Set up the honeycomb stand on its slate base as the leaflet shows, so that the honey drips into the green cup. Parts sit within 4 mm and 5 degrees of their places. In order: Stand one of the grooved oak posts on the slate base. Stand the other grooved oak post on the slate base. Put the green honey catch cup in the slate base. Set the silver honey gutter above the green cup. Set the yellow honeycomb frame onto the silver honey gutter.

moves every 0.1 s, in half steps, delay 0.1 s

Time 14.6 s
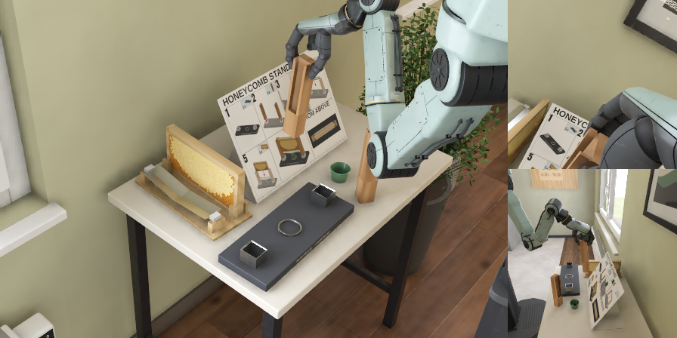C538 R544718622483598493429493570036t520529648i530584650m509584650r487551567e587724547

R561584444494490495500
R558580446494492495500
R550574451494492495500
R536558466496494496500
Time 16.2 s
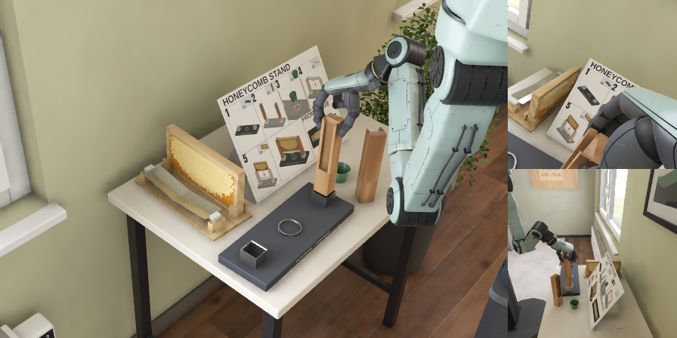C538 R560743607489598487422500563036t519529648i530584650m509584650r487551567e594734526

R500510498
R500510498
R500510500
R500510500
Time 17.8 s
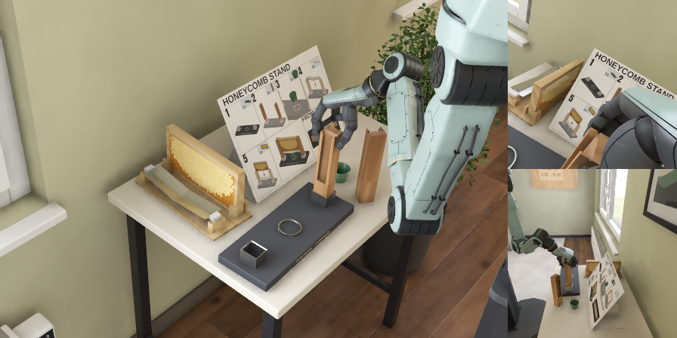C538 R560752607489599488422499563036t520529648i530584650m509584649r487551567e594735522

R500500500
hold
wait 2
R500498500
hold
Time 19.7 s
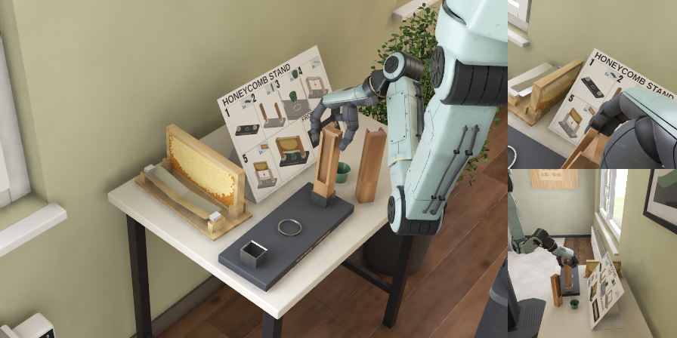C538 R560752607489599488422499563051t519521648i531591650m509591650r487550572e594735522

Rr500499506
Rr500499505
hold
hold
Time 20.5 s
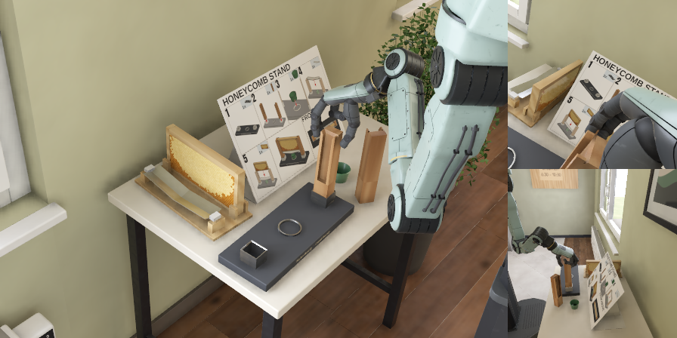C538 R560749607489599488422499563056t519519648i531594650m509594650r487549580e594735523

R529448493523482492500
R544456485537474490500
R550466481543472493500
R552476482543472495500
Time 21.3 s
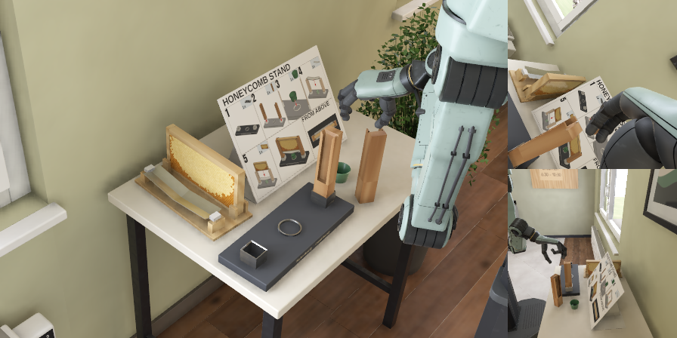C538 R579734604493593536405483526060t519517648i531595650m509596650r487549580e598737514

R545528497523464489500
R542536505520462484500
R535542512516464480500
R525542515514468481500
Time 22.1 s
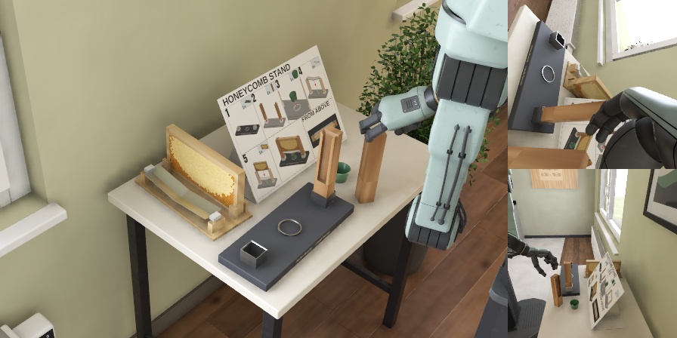C538 R592747608486581557403499476060t519517648i531595650m509596650r487549580e602737515

hold
hold
R497514510
R493530523
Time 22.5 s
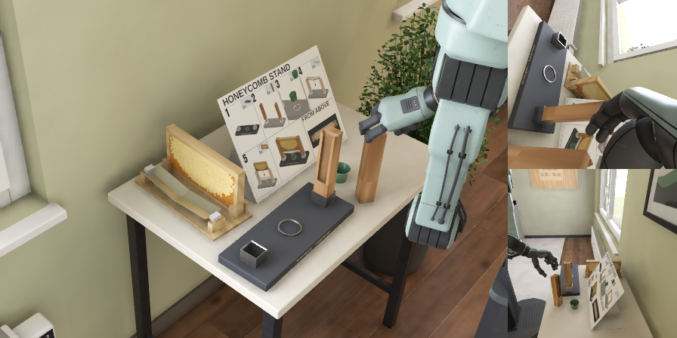C538 R592748608486581557403500476060t519517648i531595650m509596650r487549580e602737515

R492540531
R492544533t500503500i500498500m499498500
R493536527t500502500i500499500m499499500
R496524518t500509499i500496499m500496499r500500499
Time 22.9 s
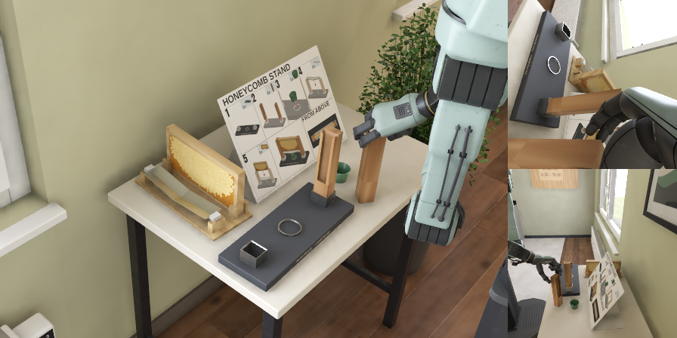C538 R590757615485581556403500475058t519518648i531594650m508595650r487549580e602736517

R499512508t500501500i500498500m500499500r500499500
Rt500502500m500499500
Rt501511499i499494500m500494499r500500498
Rt500500501i500499500m500499500r500500501
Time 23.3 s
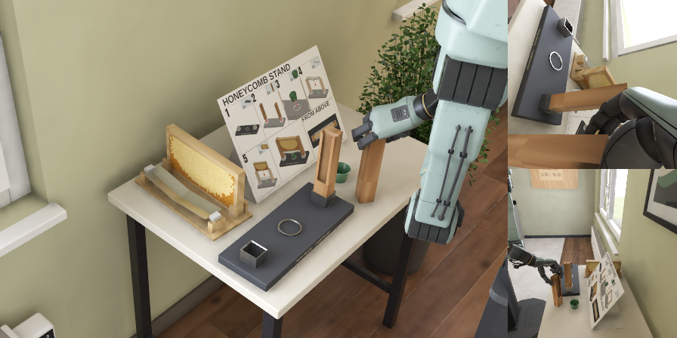C538 R590759616486581557403500476051t519522648i531592650m508593650r487548579e602736518

Rt500502500i500498500m500498500r500500501
Rt500510498i500493499m500494499r500500498
Rt502524494i499487497m500488497
Rt502528492i499485497m500486496r500500496
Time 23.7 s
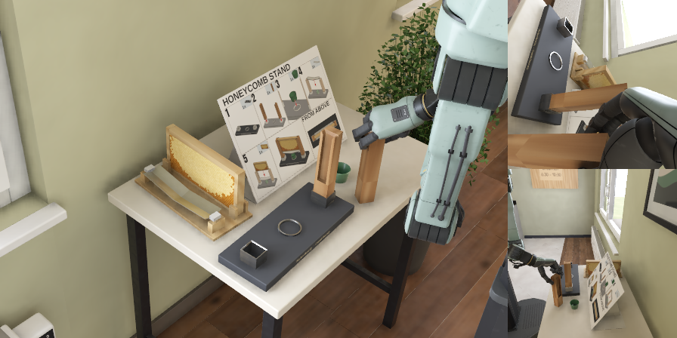C538 R590759616486581557403500476038t520530648i530587650m508587649r487548578e602736518

R500498500i499486497r500500496
R500486500t502527492i499485497m499486496
R500472500i498485497r500500497
R498460500r500501497
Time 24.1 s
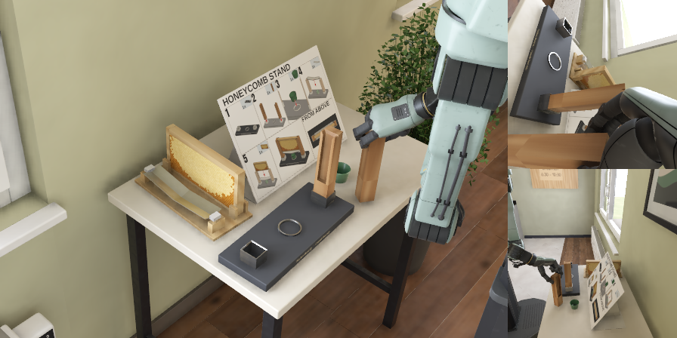C538 R590757617486581557403500476036t520530648i531585649m508586649r487548573e602736518

R498452498r500501497
R500460498
R502476500t503528491r500501497
R500488500
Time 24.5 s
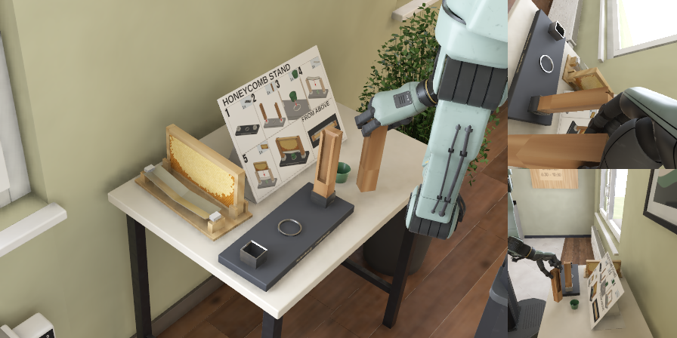C538 R590748616486581557403500476036t520530648i530585650m508585649r487550569e603735522

hold
Rr500502499
R500500500
R500498500
R498484498500504500500
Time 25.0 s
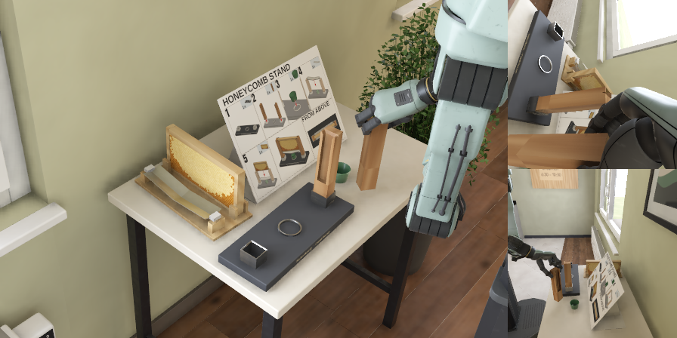C538 R590748616486581557403500476036t520530648i530585650m508586649r487552567e603735522

R495466491500508498500
R485452468498518496500
R474446447495530491500
R459460435493540489500
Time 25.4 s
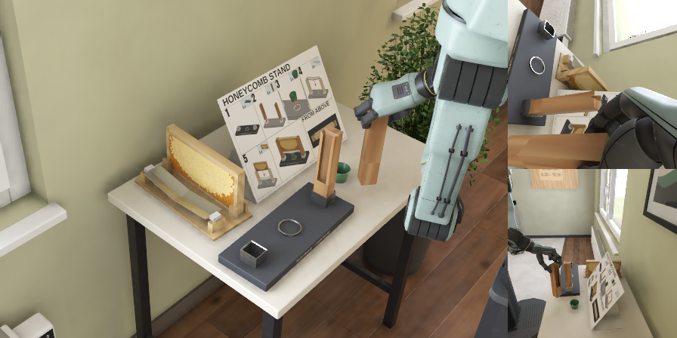C538 R588740612494582557401502486036t520530648i530585650m508586649r487552567e602736520

R445482432491546489500
R442496439491544491500t501528492
R445504454493536493500
R448508462492532495500
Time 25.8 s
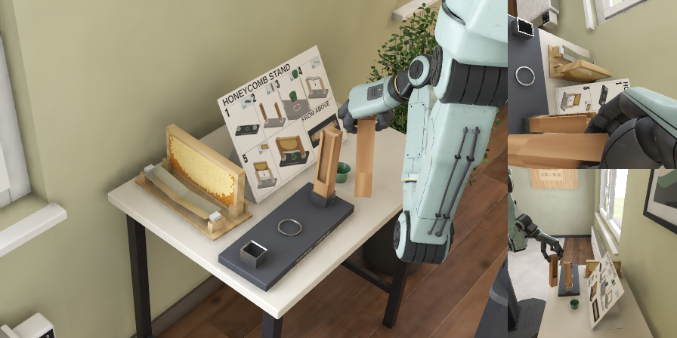C538 R578736598519585549403511519036t520530648i530585650m508586649r487552567e595738505

R449508466494530497500
R447508468496528498500
R443508470498526500500
R439508469498524500500
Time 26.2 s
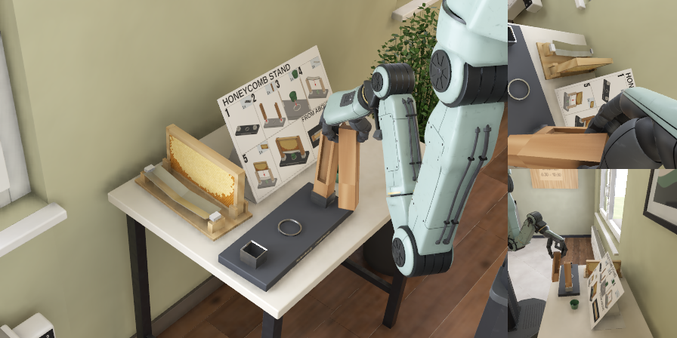C538 R565739589534586538411515544036t520530648i530585650m508586649r487552567e593739496

R439508471500522502500
R437506469502518502500
R436506465502516502500
R436504463504516504500
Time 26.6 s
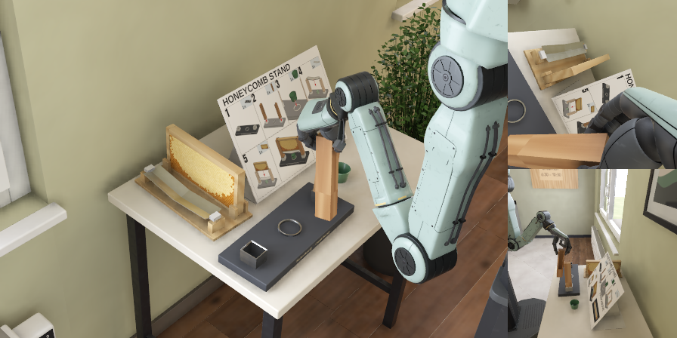C538 R553740583539586534418515556036t520530648i530585650m508586649r487552567e594739495

R434504458506512505500
R433502454506508503500
R431500450506504503500
R432500446508500505500
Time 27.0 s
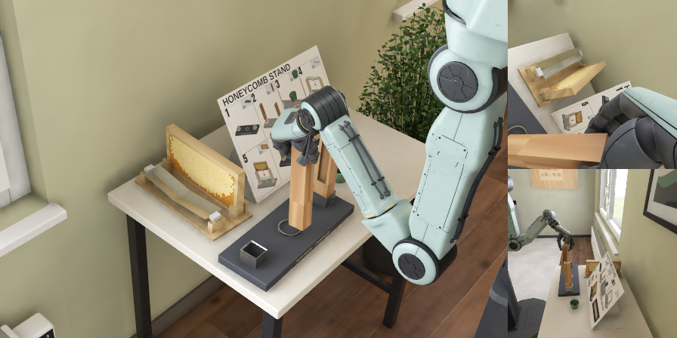C538 R538741573540585534424510564036t520530648i530585650m508586649r487552567e594739495

R432500440508498505500
R433500436508498503500
R433500432508498503500
R439502435508496505500
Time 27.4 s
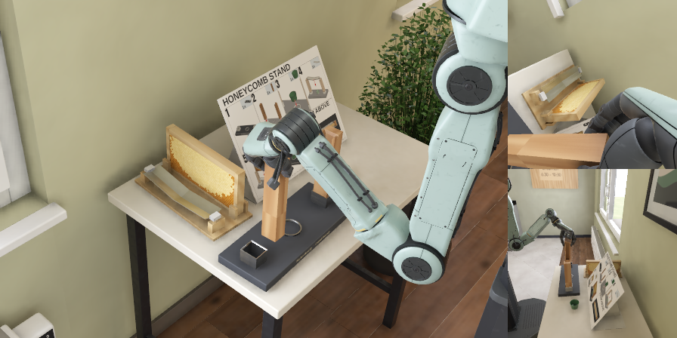C538 R520741557537583541423503564036t520530648i530585650m508586649r487552567e592739495

R455506449506496503500
R474508467
R490506485
R498502496
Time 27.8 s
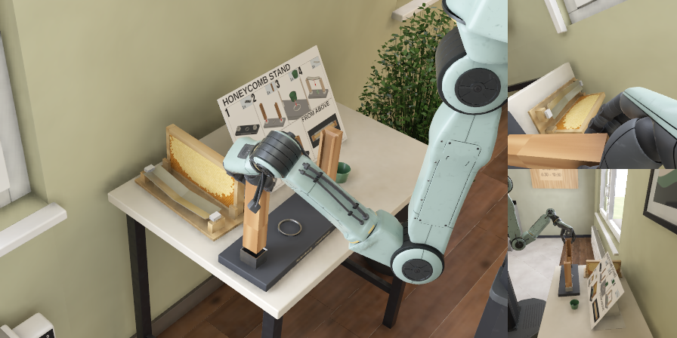C538 R513742549536582545422500562036t520530648i530585650m508586649r487552567e590739495

hold
hold
hold
R502502500500502500500
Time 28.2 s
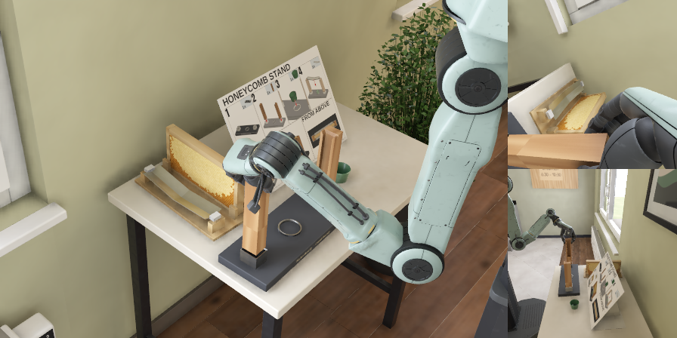C538 R513743549536582544422500562036t520530648i530585650m508586649r487552567e590739495

R502504502500504500500
R502508500
R500510500
R500510500
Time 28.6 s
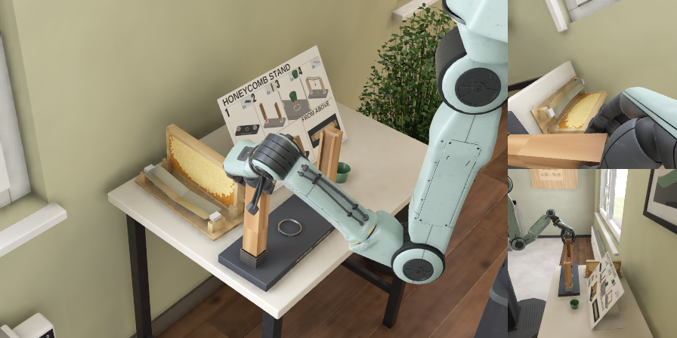C538 R514744549537582544423501564036t520530648i530585650m508586649r487552567e591739495

R500508500
R500510500
R500510500
R500510500
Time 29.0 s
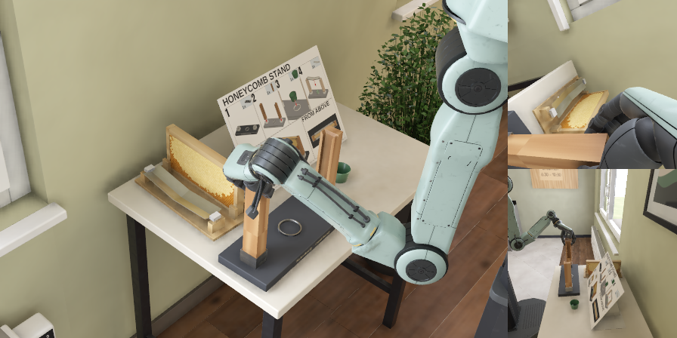C538 R514747549537582544423500564036t520530648i530585650m508586649r487552567e592739495

R500510498
R500510498
R500510500
R500510500
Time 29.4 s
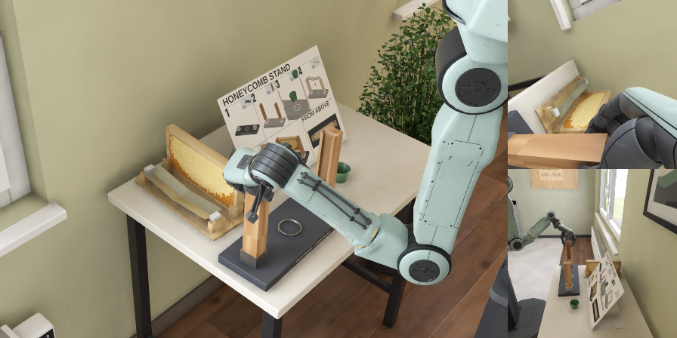C538 R514750549537582544423500564036t520530648i530585650m508586649r487552567e594739495

R500510500
R500510500
R500510500
R500508500
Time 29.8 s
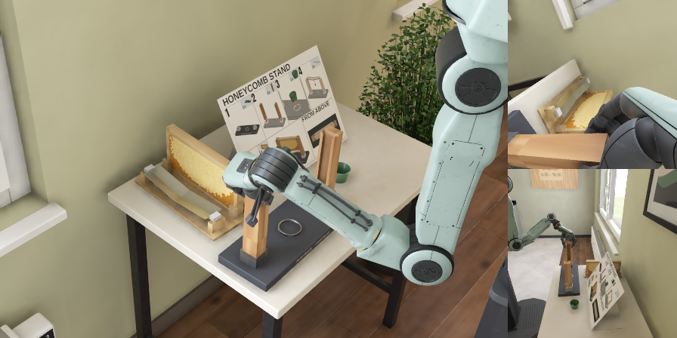C538 R514752549537582544423501564036t520530648i530585650m508586649r487552567e595739495

R500508500
R500506500
hold
R500506500
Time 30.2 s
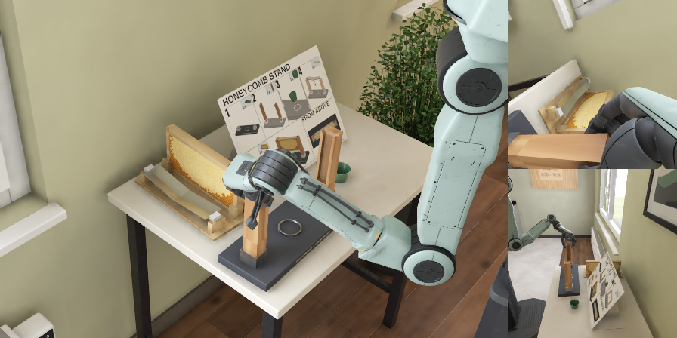C538 R514753549536582544423500564036t519530648i530585650m508586649r487552567e595739494

hold
hold
R500500500500500500500
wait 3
R500498500
hold
hold
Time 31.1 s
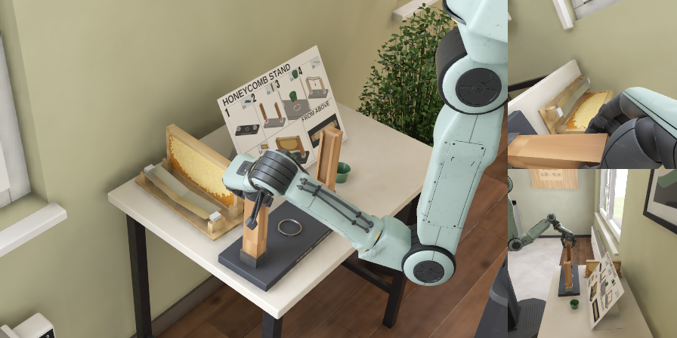C538 R514753549536582544423500564036t519530648i530585650m508586649r487552567e595739494

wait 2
R500500500t501514496i500492498m500493498
Rt499500500i500499500m500499500
Rt500499500i500501500m500501500
hold
Rt500501500i500501500m500501500
Rt500500499i500501500m500501500
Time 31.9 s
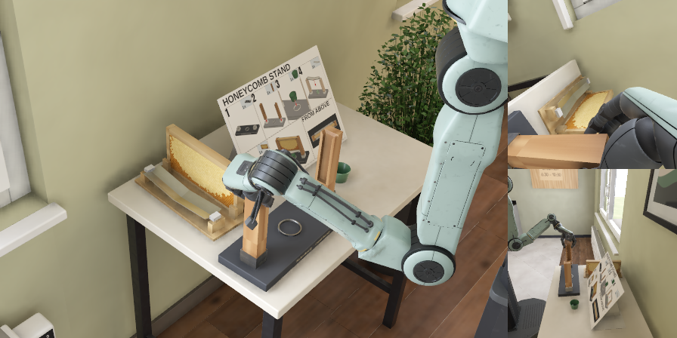C538 R513753549536582544423500564041t519528648i530587650m508587649r487552567e595739494

Rt500496500i500505500m500505500r500500501
Rt500493500m500506500r500498505
Ri500503500m500504501r500499506
Rt500497500i501500500m500500501r500499506
Ri500499500m500498500r500499506
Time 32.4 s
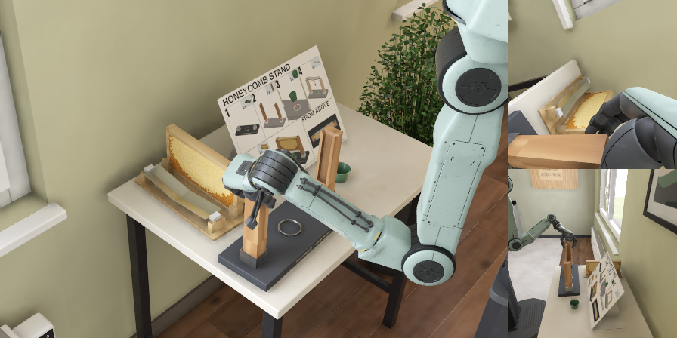C538 R513753549536582544423500564052t519521648i531591650m508593650r487551573e595739494

Rr500498505
Rr500498504
hold
hold
R495490493t501496500i500504500m500504500
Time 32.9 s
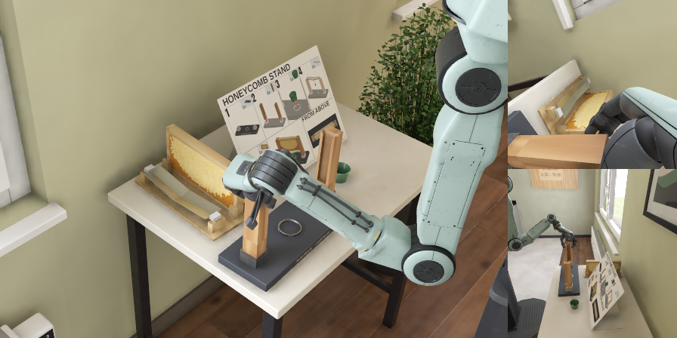C538 R513753549536582544423500564051t519521648i530591650m508591650r487548579e595739494

R489480487i500505500
R488470485498500500500m500504500
R491464489498500500500i500501500m500501500
R504462517500498500500t500496500i500503500m500503500
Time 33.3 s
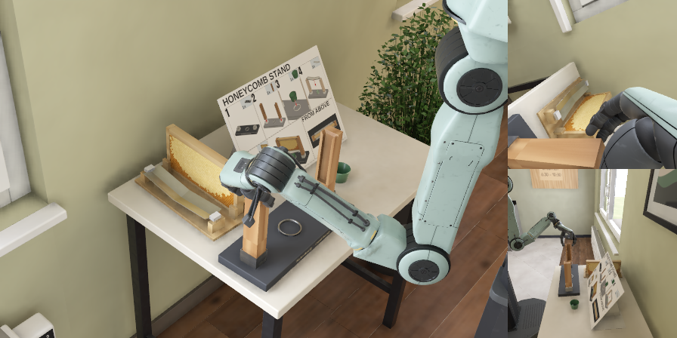C538 R512749547536582544423500564058t520518648i530595650m508595650r487548579e592739495

R523464547500498502500t500493500i500507500m500507500
R538464573500498502500t500493500i500507500
R547462586502496502500
R549466586502496504500
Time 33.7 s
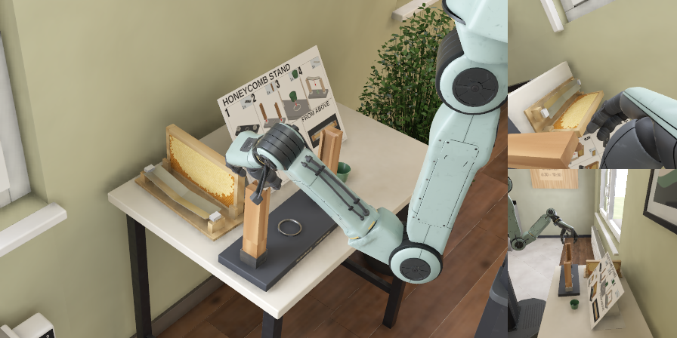C538 R516740556534583544422500562071t520512648i531601650m508601650r487548579e590739496

R547470584504496502500
R547476584504496502500
R547482582504498502500
R547484582504498502500
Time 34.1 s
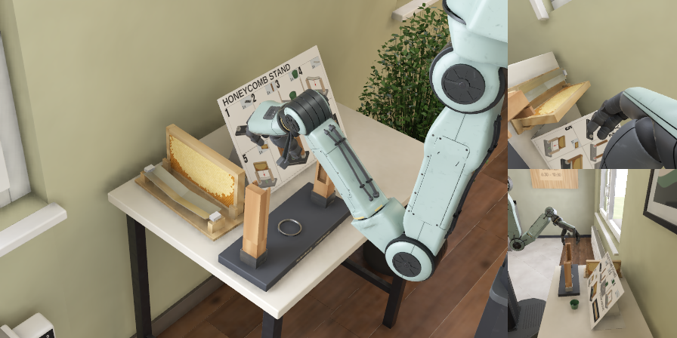C538 R526734575531584545420497560073t520510648i531603650m508602650r487548579e590739497

R547488582504496502500
R547494582502496502500
R551500584502496504500
R553508584502496504500
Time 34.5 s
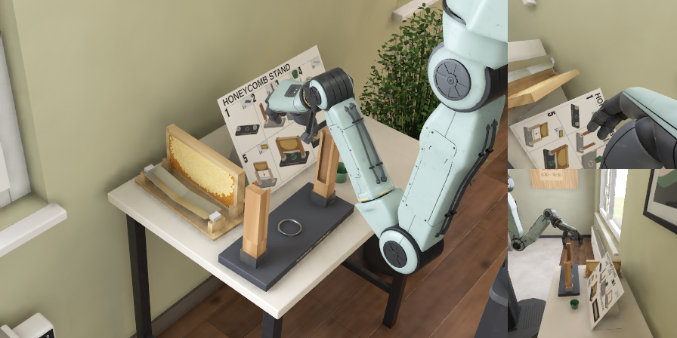C538 R537731594528584547418495558073t520510648i531603650m508602650r487548579e588739502

R557518587502496502500
R559528589500496504500
R559542585498496504500
R560556579496496504500
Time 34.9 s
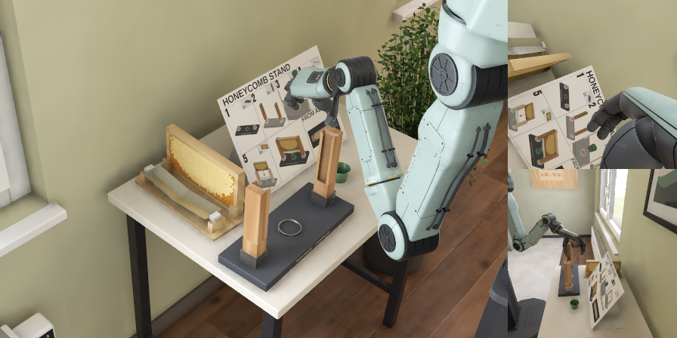C538 R549735613524585547417493555074t520510648i531603650m508602650r487548579e588738509

R555570568494494503500
R550582556492494503500
R545596543490496501500
R539604530488496501500
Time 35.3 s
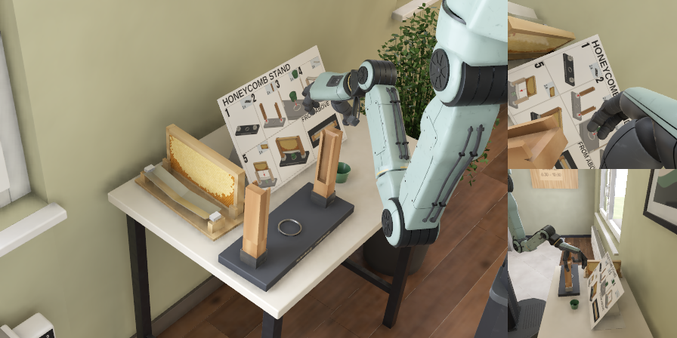C538 R562750629519588543415493552074t520510648i531603650m508602650r487548579e591737516

R532608518486496500500
R527610507486496500500
R522604504490498501500
R518594504492498501500
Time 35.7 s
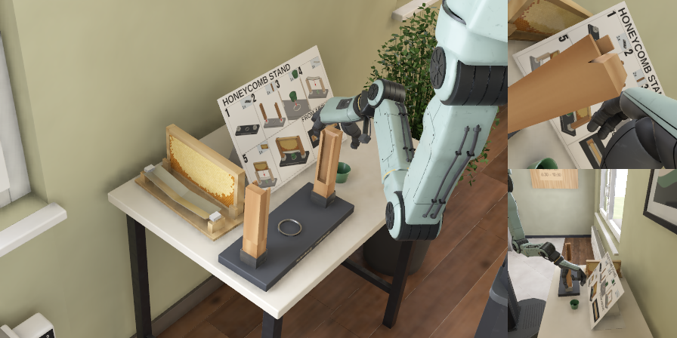C538 R570774634517592534413498549074t520510648i531603650m508602650r487548579e593736519

R512572503494498499500
R506546503496498500500
R502524502
hold
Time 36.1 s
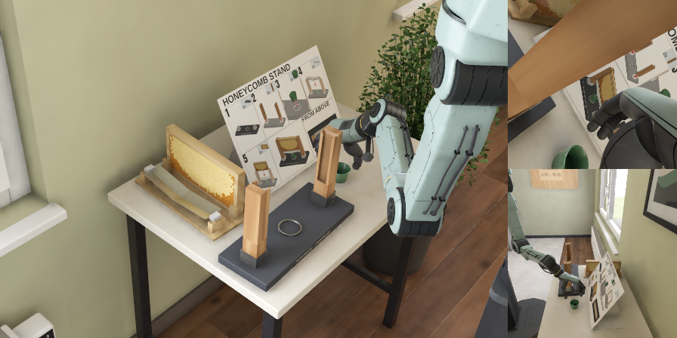C538 R573790635516594530412500548074t520510648i531603650m508602650r487548579e594735521

R500500498
hold
hold
R502508504
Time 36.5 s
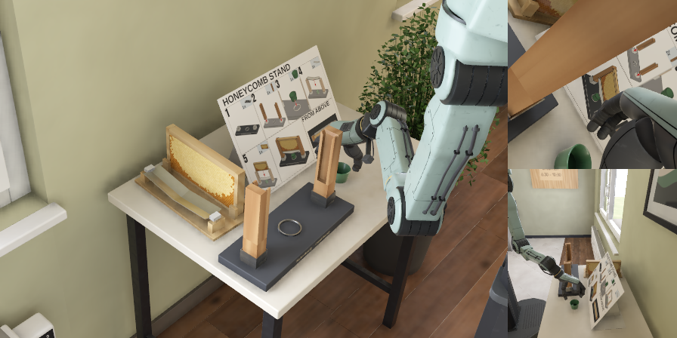C538 R573791635517594530412500548074t520510648i531603650m508602650r487548579e594736521

R503522510
R504534515
R506542515t500503500
R507538511t500505500i500496500m500496500
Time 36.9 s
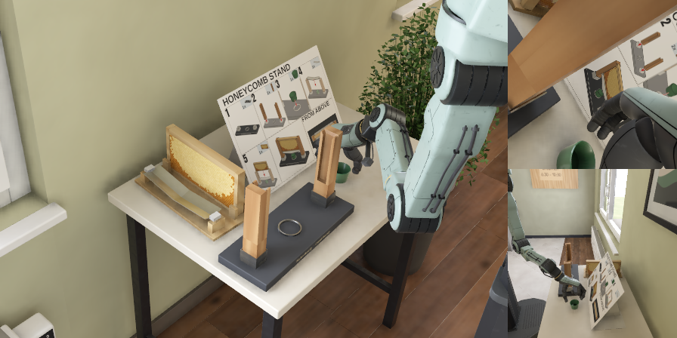C538 R574795637517594530412500548074t520510648i531603650m508602650r487548579e594735524

R505526509t500506500i500498500m500498500
R502516504t500514500i500494500m500494500r500501498
Rt500500501i500498500m500498500r500500501
Rt500505500i500496500m500496500r500501500
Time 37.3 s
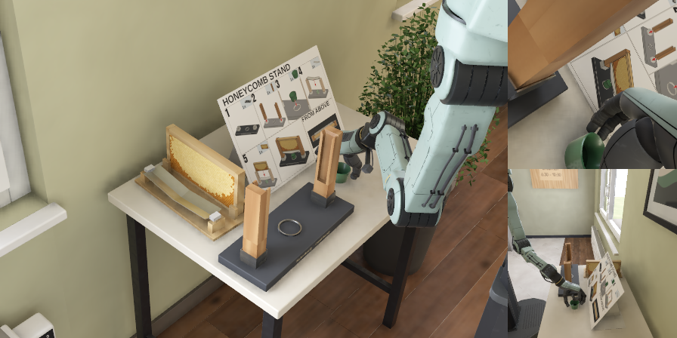C538 R575802639517594530412500548062t520518648i530599650m508599650r487548579e594734526

Rt500494500i501500500m500501500r500500501
Rt500499500m501500500
Rt500502500i500497500m500497500
Ri500493500m500493500
